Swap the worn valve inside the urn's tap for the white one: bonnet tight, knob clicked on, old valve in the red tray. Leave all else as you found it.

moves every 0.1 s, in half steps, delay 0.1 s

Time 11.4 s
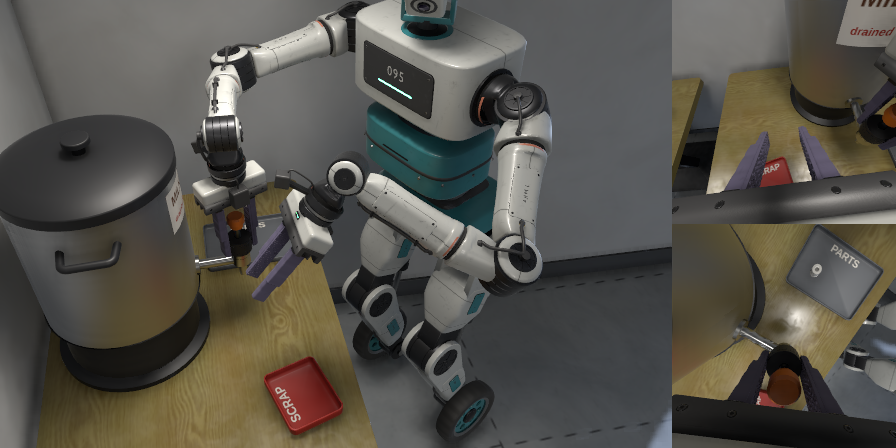C542 R449731487500600500582500557048e444673562 L461715445439577483473500596048e567696436

R500500500500454500490
R500500500501414502490
R500500500500394500500
R500500500500390500500e499492503
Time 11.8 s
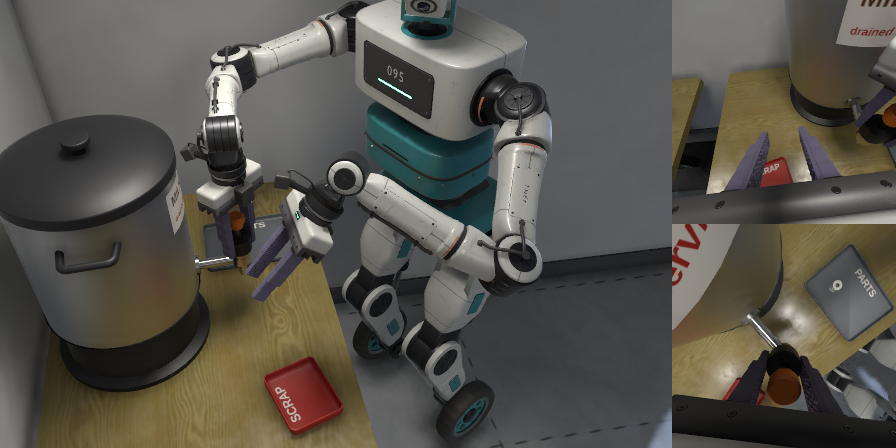C542 R449731487500600500550500586048e444673562 L461715446439577483473500596048e567696436

R500500500500392500500
R500500500500392500500
R500500500498390501500
R499500498498390501500e497492504
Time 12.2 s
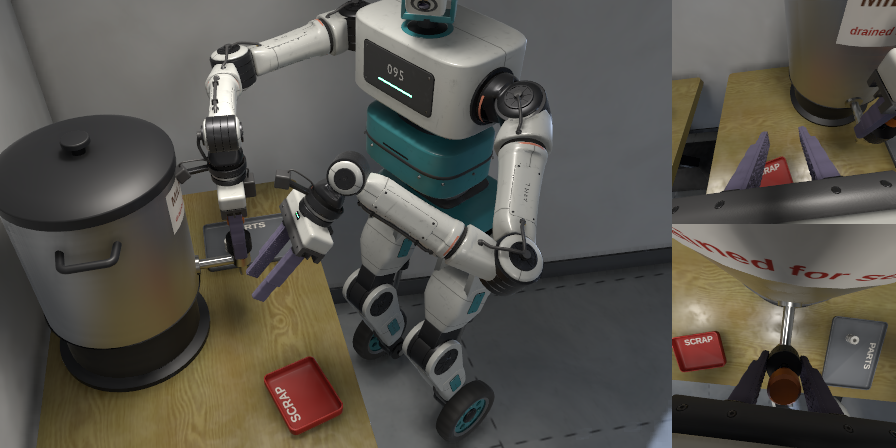C542 R449731488500600500471500596048e444672562 L461716446439577483473500596048e567695436

R499500498498392501500
R499500498500392500500
R499500498500390500500
R499500498498390501500e497494504
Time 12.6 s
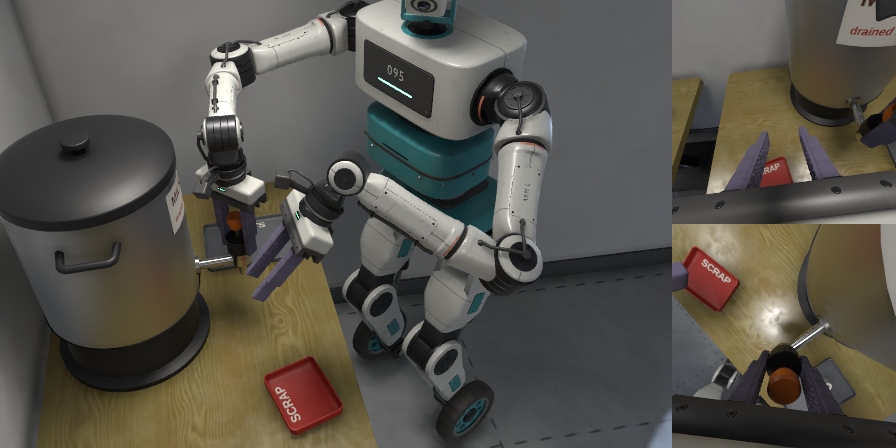C542 R449731488500600500410500544048e444671562 L461715446439577483473500596048e567695436

R499500498500390500500
R499500498500390500500
R501500497499392498500
R501500497500400500500e500494500
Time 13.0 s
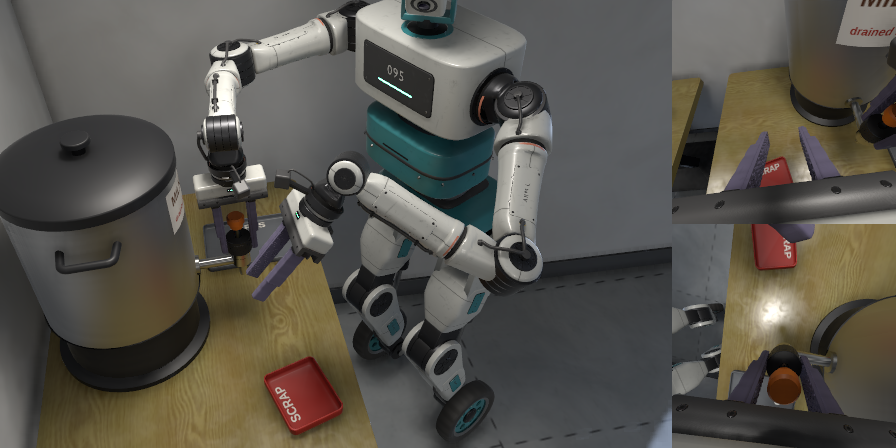C542 R449731488500600500404500473048e443670562 L461715446439577483473500596048e567695436

R502500499499436498500
R502500499499476498500
hold
hold
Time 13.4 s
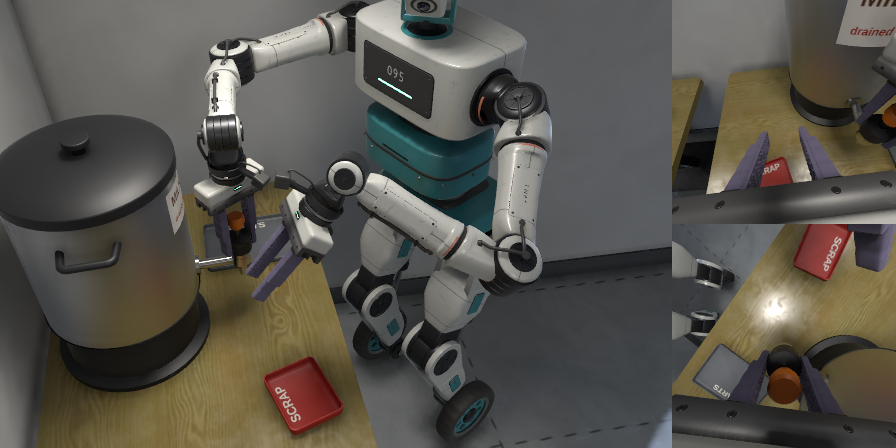C542 R448731488500600500427500432048e443669562 L461715445439577483473500596048e567695436

R502500499500500500513
hold
hold
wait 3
R498500501500508500500
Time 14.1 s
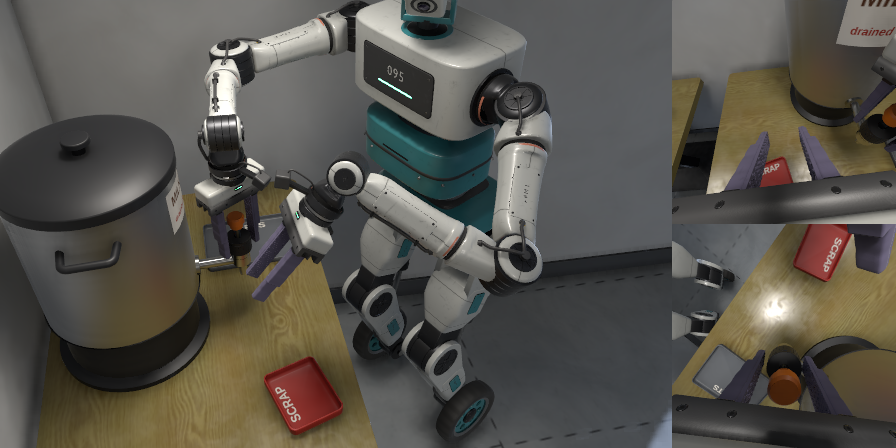C542 R449731487500600500427500431061e443669562 L461715445439577483473500596048e567695436

R498500501500546500500
R498500501500586500500
R500502500500606500500e501502497
R500502500500610500500
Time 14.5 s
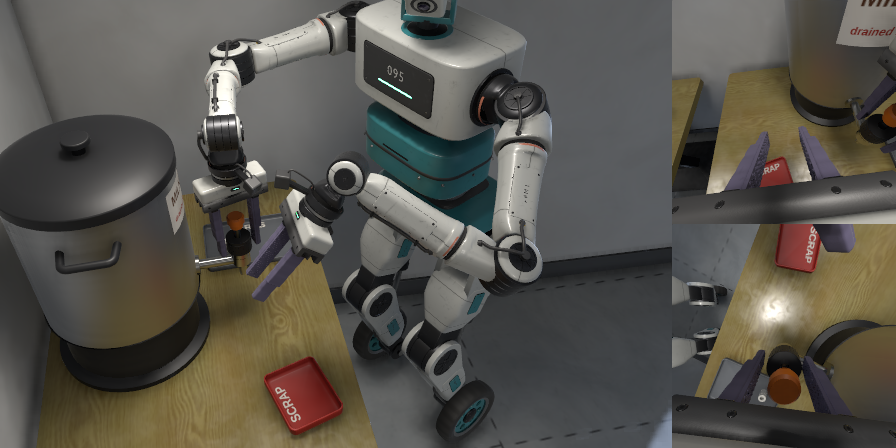C542 R449731487500600500409500459061e443670562 L461715445439577483473500596048e567695436

R500500500500608500500
R500500500500608500500e500500500
R500500500500610500500
R500498500500610500500
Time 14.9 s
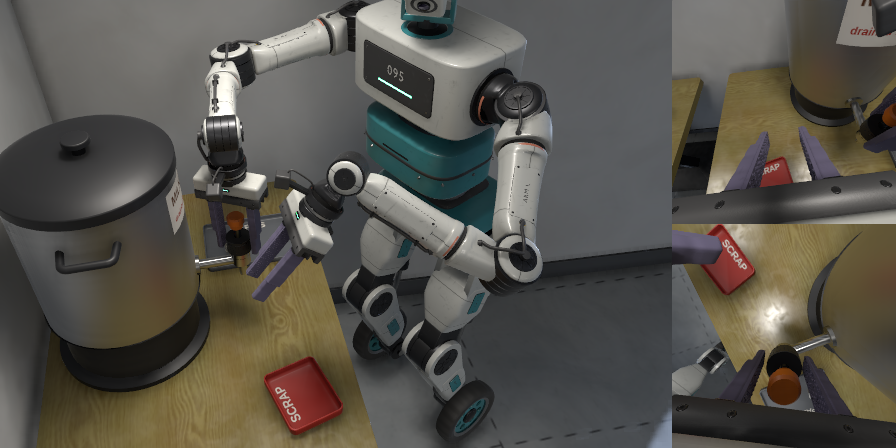C542 R449731487500600500408500539061e443671562 L461716445439577483473500596048e567695436

R500500500500608500500
R500500500500608500500e500500500
R500500500500608500500
R500500500500610500500
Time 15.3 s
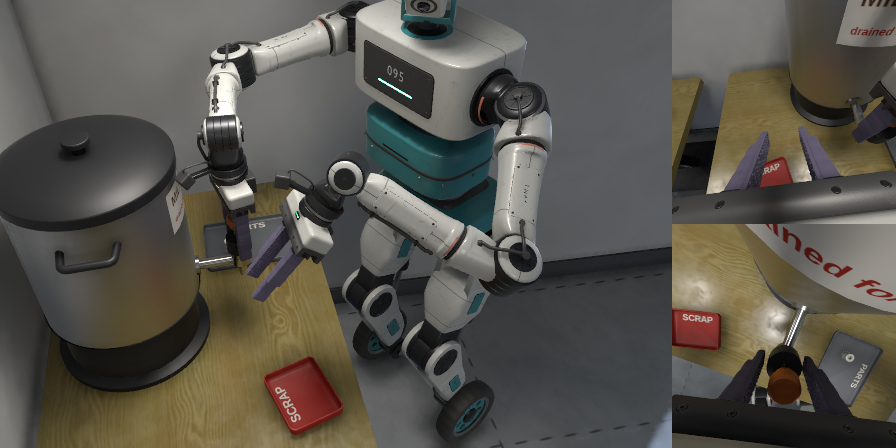C542 R449731487500600500466500594061e444671562 L461715445439577483473500596048e567696436

R500500500500610500500
R500500500500608500500e500502500
R500500500498608501500
R500500500498602501460
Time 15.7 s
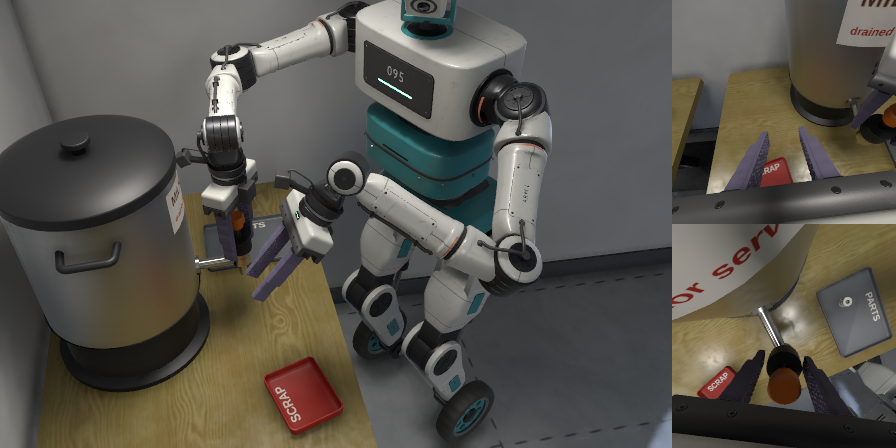C542 R449731487500600501545499589061e444672562 L461715445439577483473500596048e567695436

R500500500499564498460
R500500500500522500460
hold
hold
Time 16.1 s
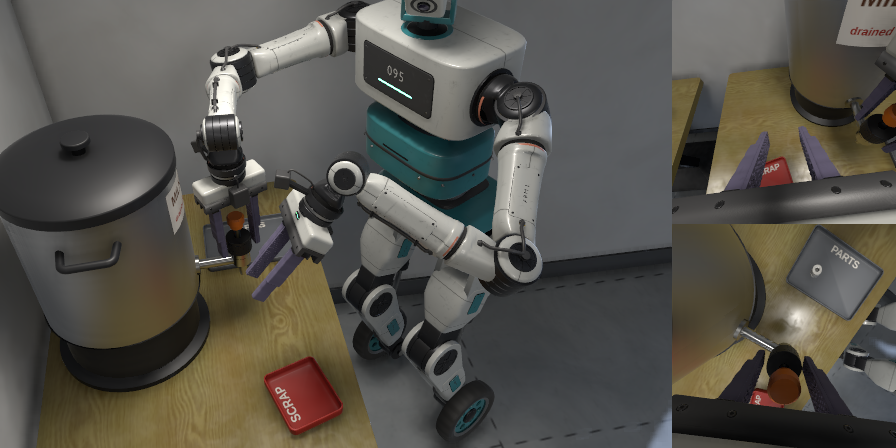C542 R449731487500600500582500557061e444673562 L461715446439577483473500596048e567695436

R500500500500500500460
R500500500500492500490
R500500500500454500490
R500500500500414500490e499490498
